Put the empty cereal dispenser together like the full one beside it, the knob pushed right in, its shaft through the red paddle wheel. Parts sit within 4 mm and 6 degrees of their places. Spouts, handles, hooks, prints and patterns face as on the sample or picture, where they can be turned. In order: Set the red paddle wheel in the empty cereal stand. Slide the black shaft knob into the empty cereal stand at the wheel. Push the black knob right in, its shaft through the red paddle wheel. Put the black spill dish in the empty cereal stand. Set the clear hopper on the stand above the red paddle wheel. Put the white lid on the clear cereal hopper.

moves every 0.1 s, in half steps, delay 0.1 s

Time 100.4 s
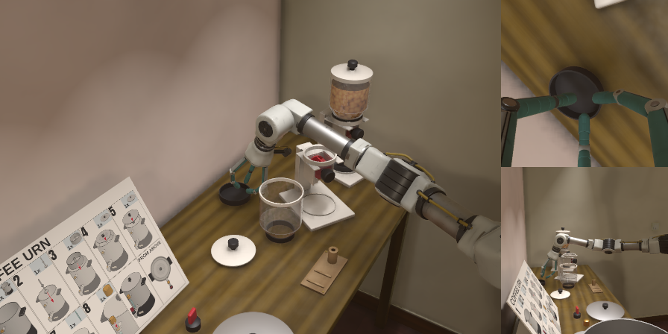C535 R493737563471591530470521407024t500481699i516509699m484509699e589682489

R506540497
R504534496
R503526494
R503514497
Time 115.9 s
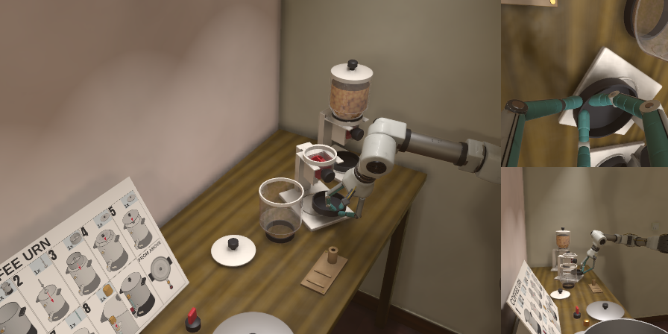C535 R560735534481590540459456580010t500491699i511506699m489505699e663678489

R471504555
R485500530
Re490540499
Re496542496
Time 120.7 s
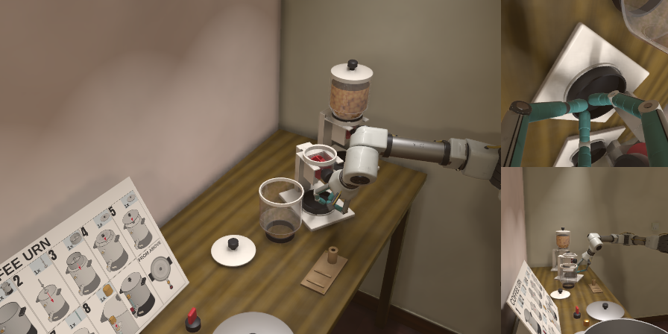C535 R555737544486581557457443570006t500498697i511506700m489507699e655675493

Rt500493502i498500500m502499500
R507494487t500485503i503502500m497502500
R517490469t500481502i508505499m492505500
R529482445t500481501i513508500m487508500
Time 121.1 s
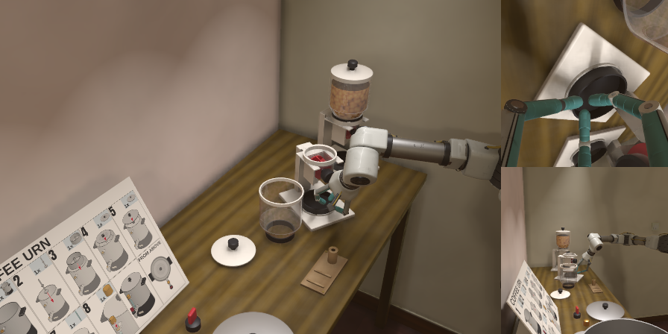C535 R556737543486581557457443570015t500487699i512507700m488507699e655675493

R541472425500502503500t500483500i515509500m485508500
R538456425496506507500t500483500i516509500m484509500e537508486
R529438439492514514500t500483500i516509500m484509500e525514489
R514424463486520520500t500483500i515509500m485509500e508514494
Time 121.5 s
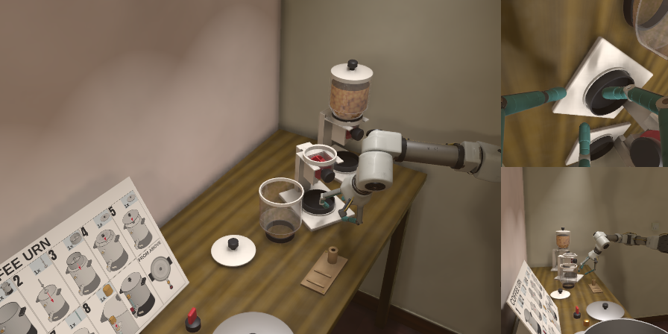C535 R561732531485581556460443572059t500463699i531518700m469518700e661675490

R503420483482526524500t500483500i515508500m485509500e501512499
R494420494480528526500t500484500i515508500m485509500e492508503
R490422499479530527500t500484500i515509500m485509500e486504506
R489424500479532527500t500483500i515509500m485509500e482502507
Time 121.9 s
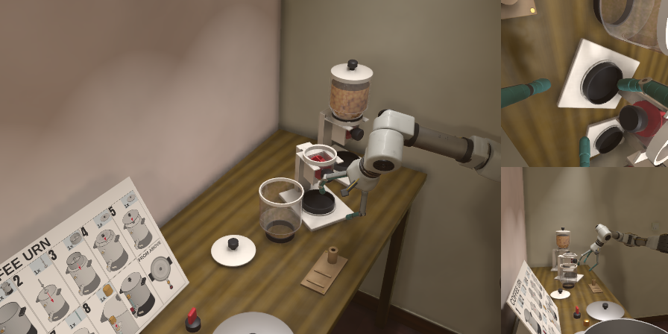C535 R561719528481584550479446582104t500441700i550529700m450529700e662677490

R487426499479532527500t500483500i515509500m485508500e473500510
R483428500479532524500t500486500i513507500m487507500e469498511
R479428499479532524500e462494513
R472430497477532523500
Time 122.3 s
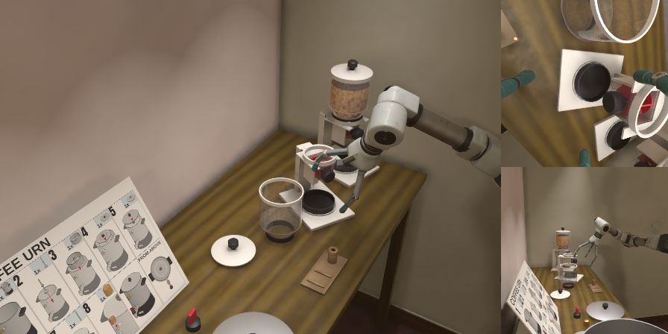C535 R558707528477587543503456590146t500421700i568540700m432539700e658677491

R466434497477534523500
R458440497476534521500
R453446496476534521500
R445458496476532521500
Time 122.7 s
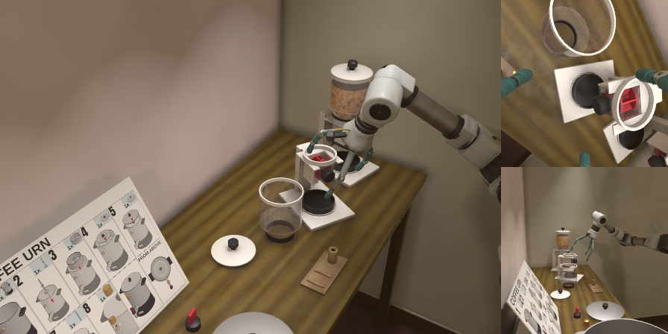C535 R552697527473589536526471592149t500419700i570540700m430540700e650675494

R439470496475532520500
R434482496475534520500
R432492495475534517500
R432498495475534517500
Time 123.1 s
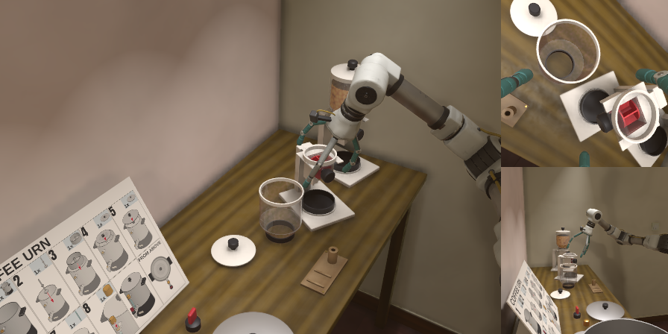C535 R541692527469591527547490588149t500419700i570540700m430540700e641671496

R432502495475534517500
R434506496473534516500
R434510496473532516500
R442512496476528513500
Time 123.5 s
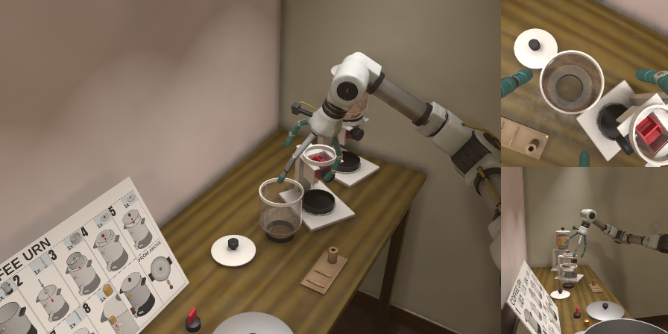C535 R528693526465592520564508577149t500419700i570540700m430540700e633668497

R456512496482524510500
R473510496487516507500
hold
hold
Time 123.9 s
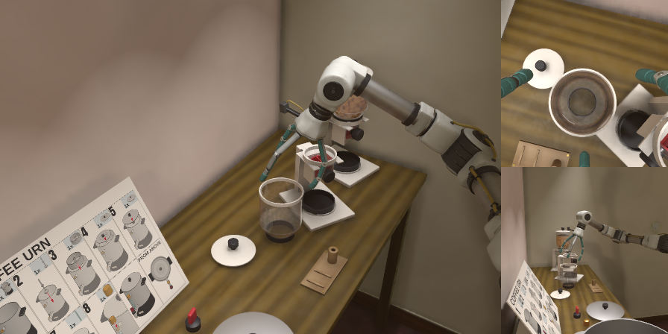C535 R521696525462591514572520566149t500419700i570540700m430540700e627666497

hold
R503500497
R501516496
R500536494
R500554494
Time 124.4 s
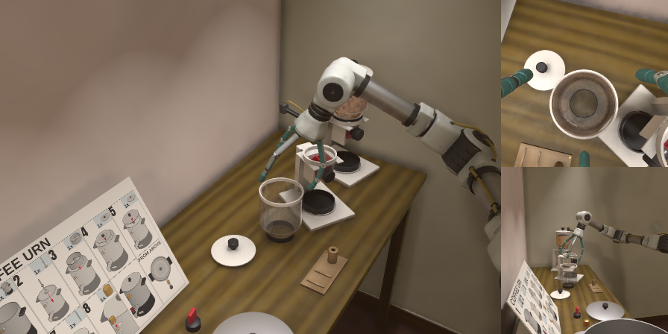C535 R520697525462591514573520566149t500419700i570540700m430540700e628667497

R499564496
R500568497
R503568497
R503562497
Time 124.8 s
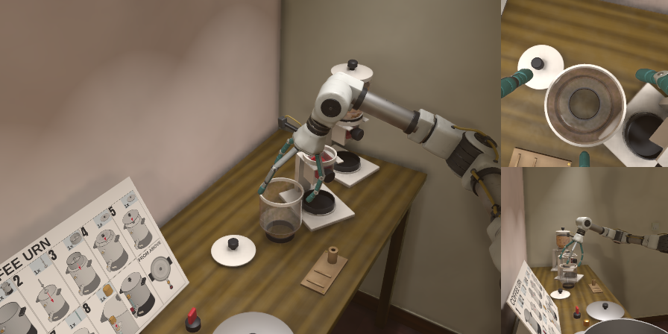C535 R520707525462591514573520566149t500419700i570540700m430540700e631668497

R503552497
R503538497
R503528497
R500514497
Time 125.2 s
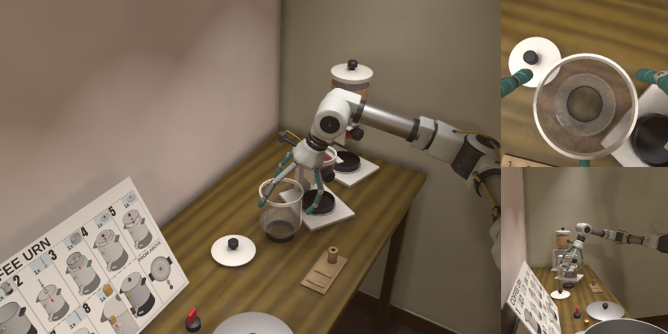C535 R520717525462591514573520566149t500419700i570540700m430540700e633669497

hold
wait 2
R503496497t500502500i499499500m501499500
Rt500504500i497498500m503498500
Rt500504500
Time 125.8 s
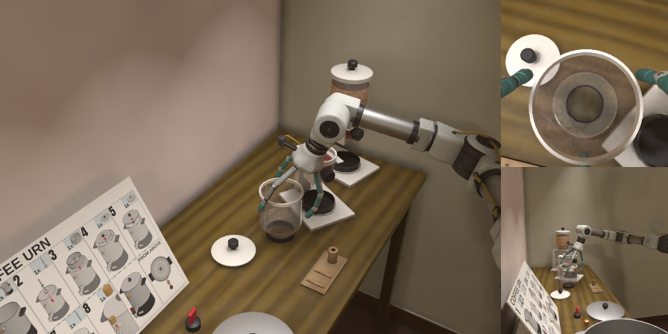C535 R520720525462591514573520566149t500420700i570540700m430540700e634669497

Rt500504500i497499500m503498500
Rt500504500i497498500m503498500
Rt500505500i497498500m503498500
Rt500505500i497498500m503498500
Rt500505500i497498500m504498500
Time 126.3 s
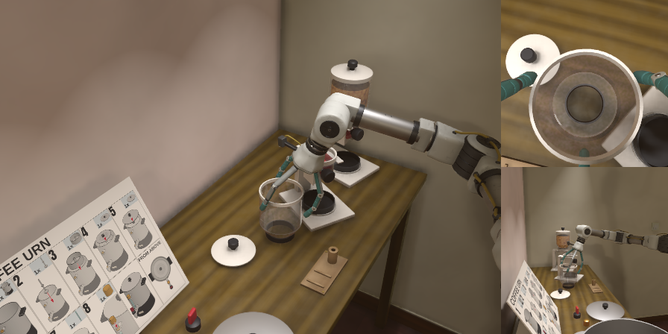C535 R520720525462591514573520566136t500427700i565537700m435537700e634669497

Rt500505500i497498500
Rt500505500i497498500m504498500
Rt500505500i496498500m504498500
Rt500505500
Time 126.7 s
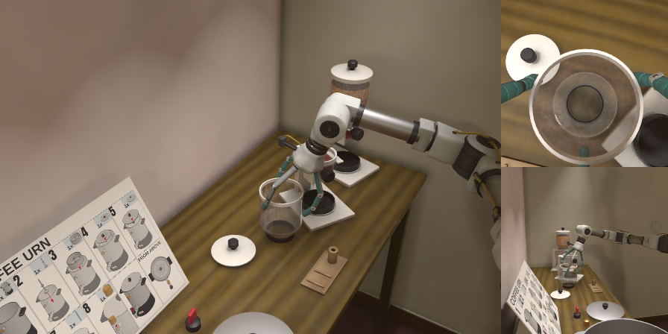C535 R520720525462591514573520566126t500433700i562535700m439535700e634669497

Rt500501500i499500500m501500500
Rt500506501i492495501m508495501
Rt500512500i485491501m515491501
Rt500516500i480488501m520488501
Rm519489500
Rt500513500i480487500
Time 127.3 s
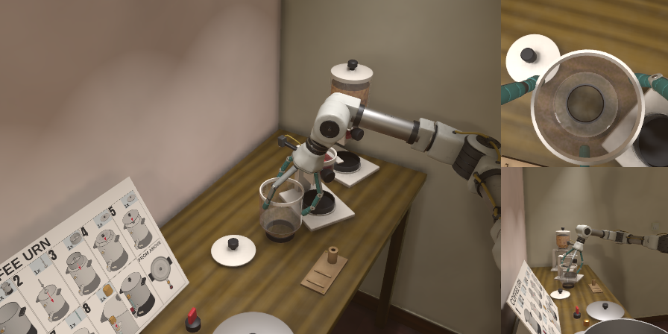C535 R520719525462591514573520566121t500437699i560535700m442534700e634669497

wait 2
R503482497
R501464499
R500430500
R497402503t500513500i482487500m516492500
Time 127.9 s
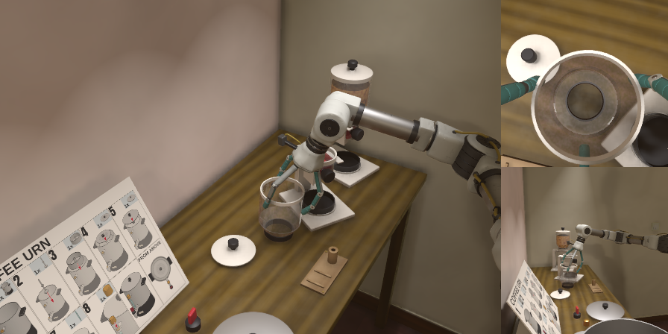C535 R520718525462591514573520566119t500437699i559535700m443532700e634669497

R490378516500504500500
R483370528500506500500
R479370544500508500500
R483372554501510499500
